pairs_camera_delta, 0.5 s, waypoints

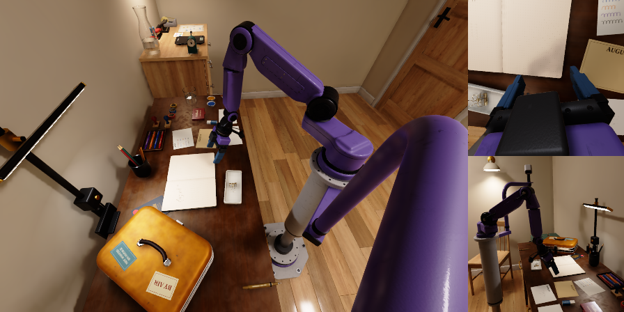R -96 -15 848, -38 69 61, -36 -72 59, 94. Camera 674, 0 -66 -75

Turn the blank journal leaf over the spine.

position x=+27 y=+7 z=-4 rotation rx=-1.2 ry=+1.4 rz=-3.2
